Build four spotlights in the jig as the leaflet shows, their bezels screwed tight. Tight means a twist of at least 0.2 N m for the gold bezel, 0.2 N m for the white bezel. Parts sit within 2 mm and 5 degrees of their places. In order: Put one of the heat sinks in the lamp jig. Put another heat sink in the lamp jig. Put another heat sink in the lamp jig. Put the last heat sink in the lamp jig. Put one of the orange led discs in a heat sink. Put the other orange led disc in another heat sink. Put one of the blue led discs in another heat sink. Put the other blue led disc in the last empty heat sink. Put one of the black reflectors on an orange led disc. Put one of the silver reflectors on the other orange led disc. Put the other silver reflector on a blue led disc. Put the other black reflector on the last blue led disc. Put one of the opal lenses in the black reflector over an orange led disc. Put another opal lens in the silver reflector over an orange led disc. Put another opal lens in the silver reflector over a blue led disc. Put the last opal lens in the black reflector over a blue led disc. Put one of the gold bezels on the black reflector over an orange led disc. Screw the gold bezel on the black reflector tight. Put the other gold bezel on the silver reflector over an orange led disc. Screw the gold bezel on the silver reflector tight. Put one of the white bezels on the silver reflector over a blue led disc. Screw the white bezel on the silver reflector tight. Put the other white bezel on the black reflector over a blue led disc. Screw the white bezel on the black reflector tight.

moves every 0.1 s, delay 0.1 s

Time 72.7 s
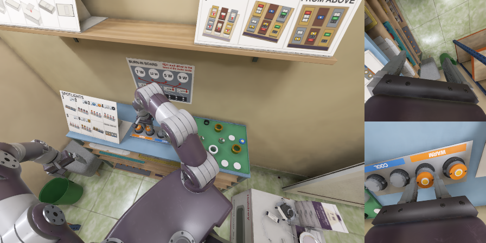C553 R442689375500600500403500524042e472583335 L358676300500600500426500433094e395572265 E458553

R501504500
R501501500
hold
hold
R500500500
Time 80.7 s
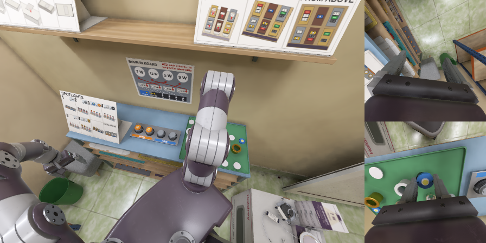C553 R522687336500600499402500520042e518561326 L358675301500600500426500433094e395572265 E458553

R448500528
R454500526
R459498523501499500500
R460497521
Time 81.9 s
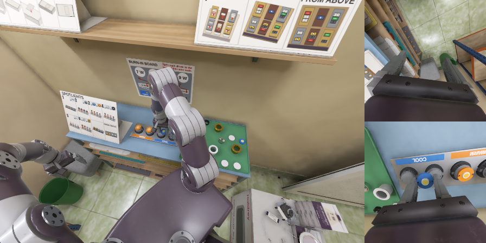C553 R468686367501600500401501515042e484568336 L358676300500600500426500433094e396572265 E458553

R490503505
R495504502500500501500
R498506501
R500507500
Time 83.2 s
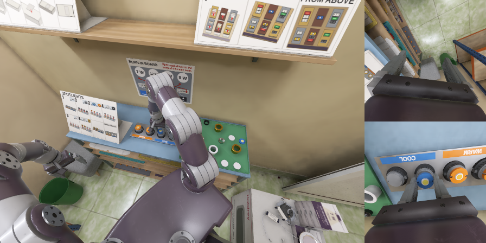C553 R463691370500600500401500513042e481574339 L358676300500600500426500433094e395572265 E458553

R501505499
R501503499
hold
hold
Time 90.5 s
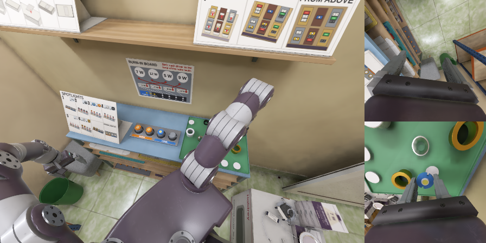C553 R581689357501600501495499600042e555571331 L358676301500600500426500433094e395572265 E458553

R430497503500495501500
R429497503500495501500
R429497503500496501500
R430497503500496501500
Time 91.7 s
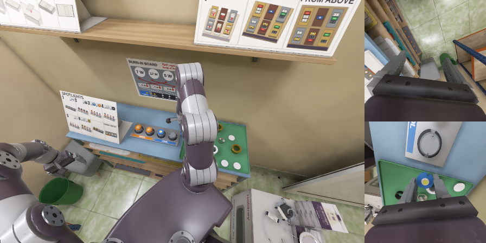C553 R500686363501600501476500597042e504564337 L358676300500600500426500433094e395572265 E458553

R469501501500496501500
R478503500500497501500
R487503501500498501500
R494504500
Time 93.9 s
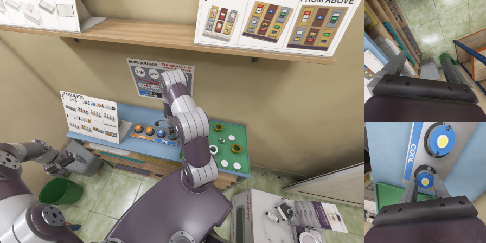C553 R484694365500600501470499595042e492572341 L358676300500600500426500433094e395572265 E458553

hold
R500500499500500500514
R500500499500500500513
hold
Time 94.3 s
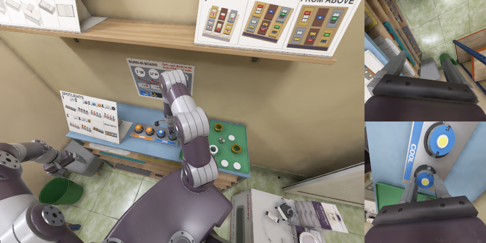C553 R484694365500600501470499595053e492572341 L358676300500600500426500433094e395572265 E458553

hold
R501497499
R501494499
R501491499
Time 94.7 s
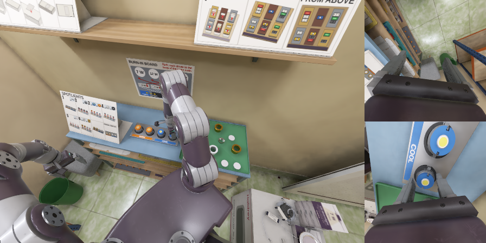C553 R484694365500600501470499595055e493572340 L358676300500600500426500433094e395572265 E458553

R500489499
R503489498500499500500
R507491496500497500500
R515493491500495500500
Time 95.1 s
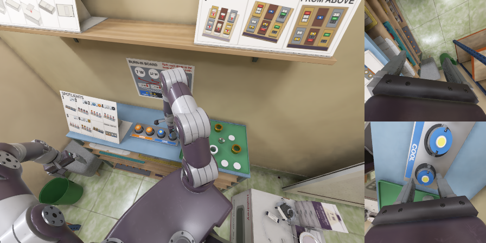C553 R485690365500600501469499595055e494568338 L358676300500600500426500433094e395572265 E458553

R524494485500492500500
R534495481500490500500
R542496476499489500500
R548497472499489500500e530491499 Le500502501
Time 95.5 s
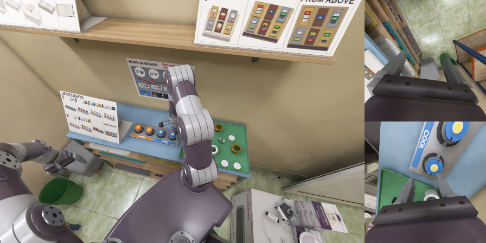C553 R493688360500600501460499592055e500565337 L358676300500600500426500433094e395572265 E458553

R551498470500490500500
R552499469500490499500
R550499470500489499500
R544499473499489500500e537497499 Le500502500
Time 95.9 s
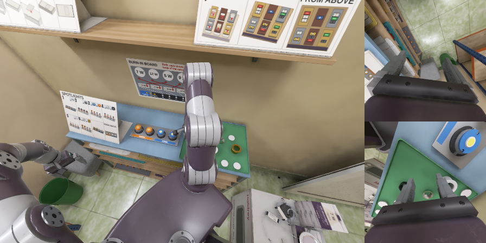C553 R514687348499600501446499584055e514562334 L358676300500600500426500433094e395573265 E458553

R536500478499489500500
R528500485499491500500
R521500490500492499500
R513501494500494499500e510502492 Le500501500
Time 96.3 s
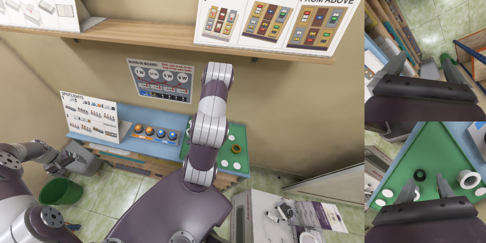C553 R529688338499600500434499575055e528561333 L358676300500600500426500433094e395573265 E458553

R508502497
R504503500
R502506500e502506506 Le500501500
R500506499
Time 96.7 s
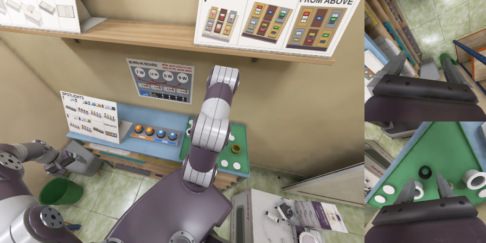C553 R533690337500600500430500571055e531564332 L358676301500600500426500433094e395573265 E458553

R500504499
R500502499
hold
R500499498500499500500
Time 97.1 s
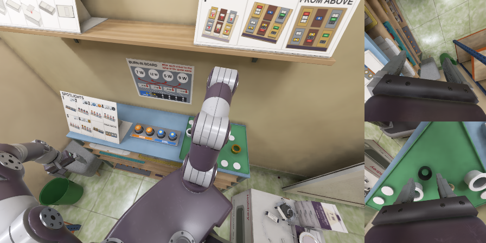C553 R533692337500600500430500572055e531565333 L358676301500600500426500433094e395573265 E458553

hold
R500499499
hold
R500502499
R501506499
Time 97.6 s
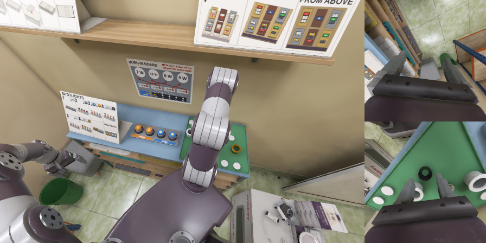C553 R533692337500600500430500571055e532566334 L358676301500600500426500433094e395573265 E458553

R501512499
R501517499
R500518499
R500516499
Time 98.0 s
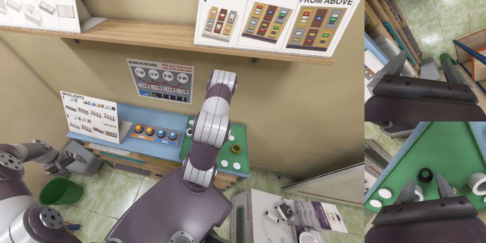C553 R533697337500600500430500571055e533570337 L358676301500600500426500433094e395573265 E458553

R500512498
R500508499
R500504499501500500481
hold
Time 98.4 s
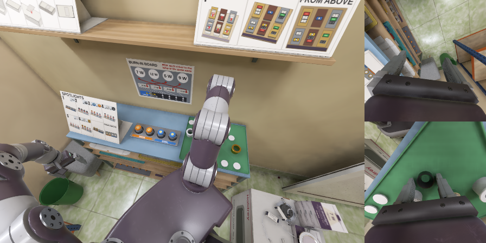C553 R533703337500600500430500571055e534576340 L358676301500600500426500433094e395573265 E458553

hold
hold
R500496499
R500491499
R500485499
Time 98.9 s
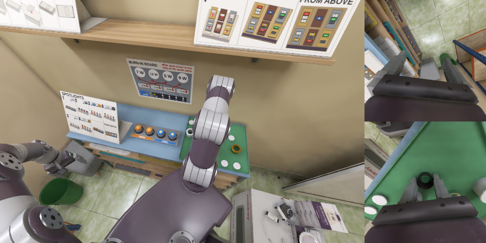C553 R533702337500600500430500571042e534575339 L358676300500600500426500433094e395573265 E458553

R500480498
R497478500
R492478503
R483480506
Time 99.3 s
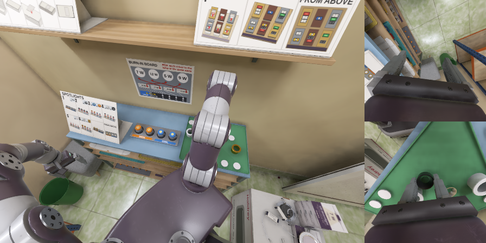C553 R533696337500600501430500571042e532569336 L358676301500600500426500433094e395573265 E458553

R472483510
R462487514
R452491518
R445493521
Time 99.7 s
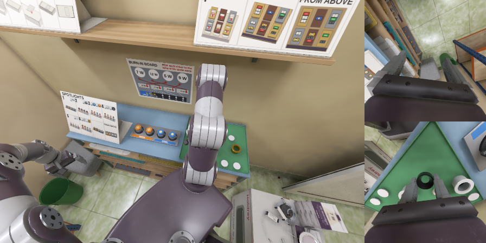C553 R519688342500600500430500571042e516562335 L358676301500600500426500433094e395573265 E458553

R439494524
R436495526
R435496525
R435497523
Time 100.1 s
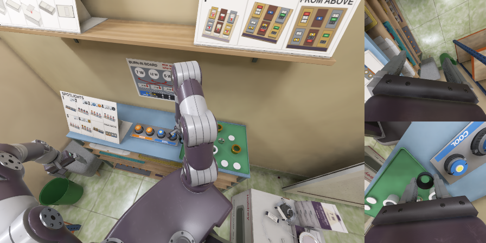C553 R497687351501600500430501571042e501562335 L358676300500600500426500433094e396573265 E458553

R435497523
R435498524
R435498525
R435497525
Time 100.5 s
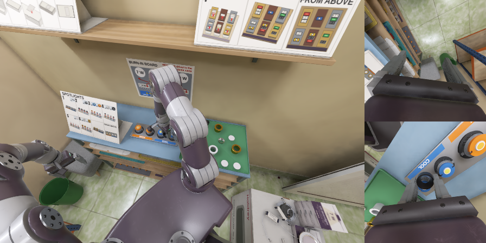C553 R467686362501600500430501571042e481568334 L358676300500600500426500433094e396573265 E458553

R435497524
R437497523
R441498522
R448499520
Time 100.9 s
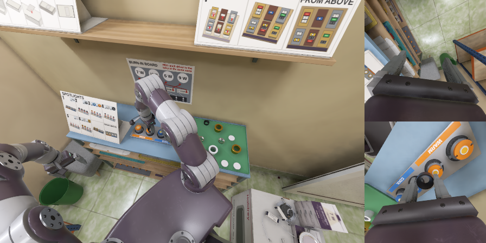C553 R444684371501600500430501571042e472575335 L358676300500600500426500433094e396573265 E458553

R457500517
R467501513
R477502509
R486503506
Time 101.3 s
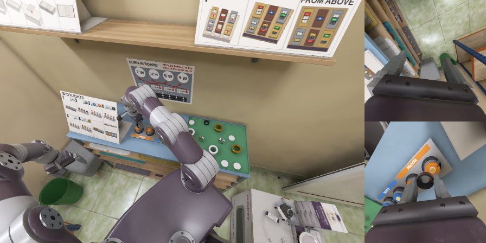C553 R424684379500600500430500571042e463589337 L358676300500600500426500433094e396573264 E458553

R493504503
R497505501
R499507500
R501507500
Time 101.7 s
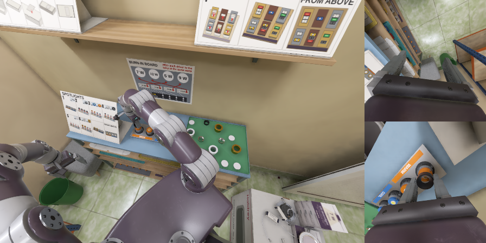C553 R421686380500600500430500571042e461593337 L358676300500600500426500433094e396573264 E458553

R501504500
hold
R501500499
hold
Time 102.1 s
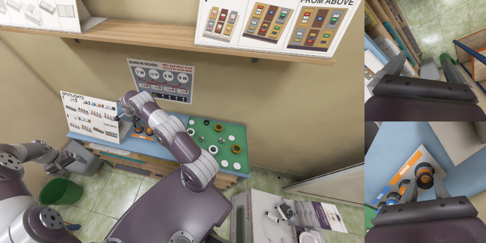C553 R421688381500600501430499571042e461594337 L358676300500600500426500433094e396573264 E458553

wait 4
R502499500
hold
hold
hold
R501502498
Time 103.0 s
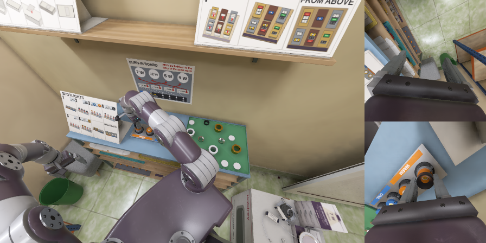C553 R421688381500600501430499571042e461594337 L358676300500600500426500433094e396573264 E458553

R501505497
R501506498
R501505499
R501503499
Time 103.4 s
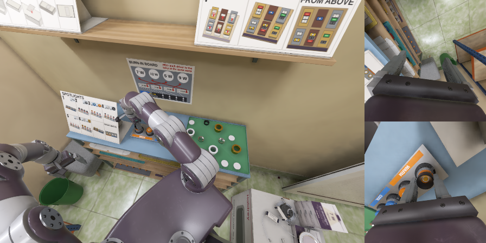C553 R421691380500600500430500571042e461595337 L358676300500600500426500433094e396573264 E458553

R501502499
hold
hold
hold
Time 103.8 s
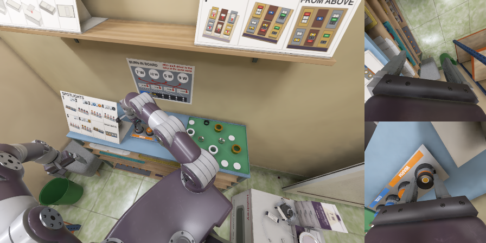C553 R421692380500600500430500571042e461596338 L358676300500600500426500433094e396573264 E458553

R500499500500500500515
R501499500500500500513
R501499499
hold
R501498499
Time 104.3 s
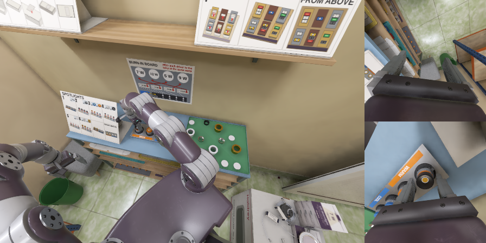C553 R421692380500600500430500571055e461596338 L358676300500600500426500433094e396573264 E458553

R501495499
R501491499
R501488500
R504489499
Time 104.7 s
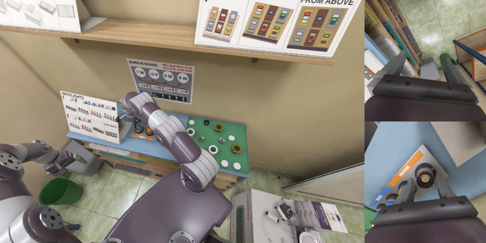C553 R421690380500600501430499571055e461594337 L358676300500600500426500433094e396573264 E458553

R509491498500498500500
R518493496500496500500
R529494494499494500500
R541495492499493500500
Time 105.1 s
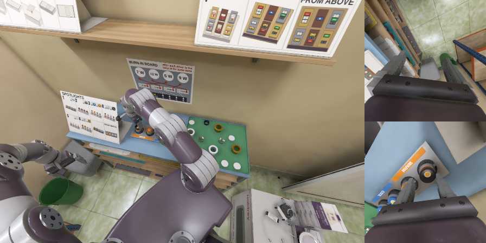C553 R426687379500600501427499568055e465587337 L358676300500600500426500433094e396573264 E458553

R551497492500492500500
R558498490500492499500
R562499489500493499500
R565499489500493499500
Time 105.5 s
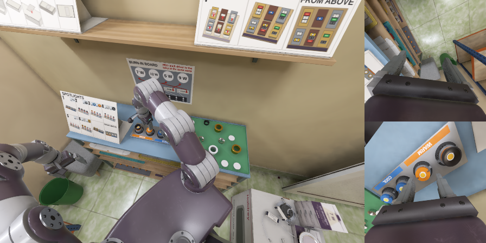C553 R447686376499600500420499560055e476575338 L358676300500600500426500433094e396573265 E458553

R566500489499492499500
R566500488499492499500
R566500489500493499500
R565499489500493499500
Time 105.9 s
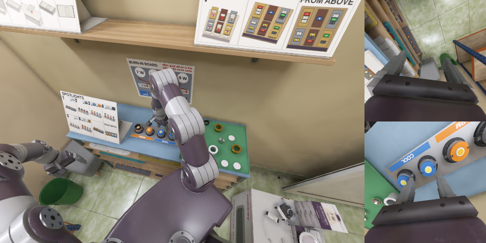C553 R474686371499600500414499551055e491568339 L358676300500600500426500433094e396573265 E458553

R565499489500492499500
R565500488499492499500e539492506 Le500502501
R566500488499492499500
R564500489500493499500
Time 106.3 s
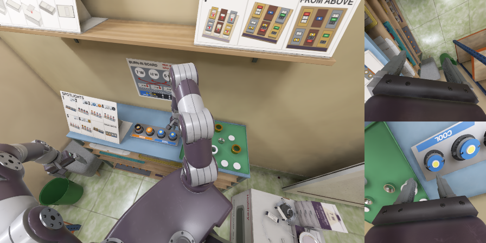C553 R501686366499600500409499541055e508564340 L358677300500600500426500433094e396574265 E458553

R560500490500493499500
R553500490500492499500
R544501491500492499500
R534503493500493499500
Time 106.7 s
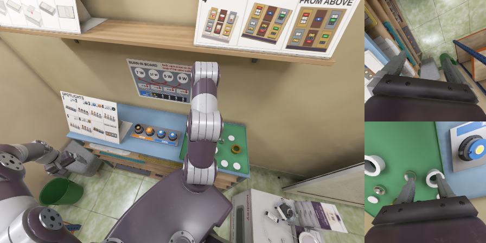C553 R522687363499600500405499532055e520564339 L358677300500600500426500433094e395574265 E458553

R525504495500494499500
R516505497500496499500
R509505498500498499500
R504506499
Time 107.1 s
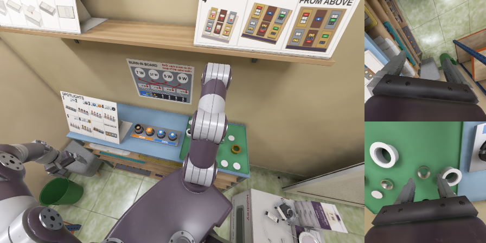C553 R533688361499600500403499523055e528565339 L358677301500600500426500433094e395574265 E458553

R502507499
R501506499
R500504499
hold
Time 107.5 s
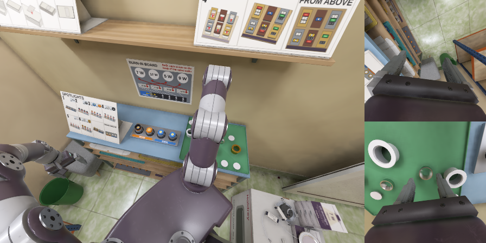C553 R534692361500600500403500523055e529568341 L358677300500600500426500433094e395574265 E458553

hold
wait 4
R499499498
hold
hold
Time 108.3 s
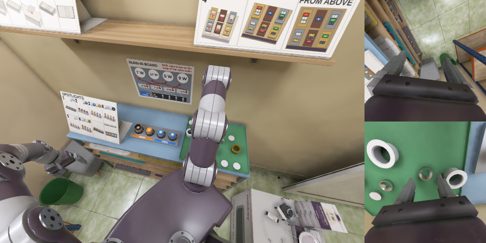C553 R534692361500600500403500523055e529568341 L358677300500600500426500433094e395574265 E458553

hold
R500504499
R500510500
R500516500
R500519500
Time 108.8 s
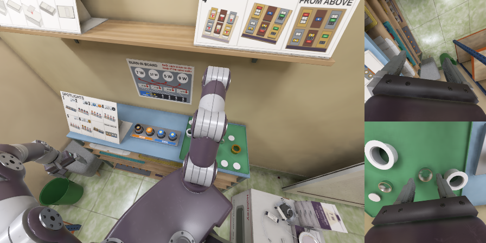C553 R534694361500600500403500523055e529570342 L358677301500600500426500433094e396574265 E458553

R500519499
R500516499
R500510498
R500505499501500500482
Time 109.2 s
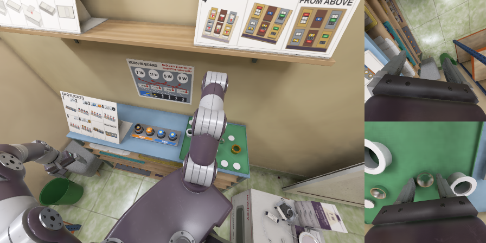C553 R534703361500600499403500523055e530578346 L358677300500600500426500433094e395574264 E458553

R500502499
hold
hold
R500500498500500500494
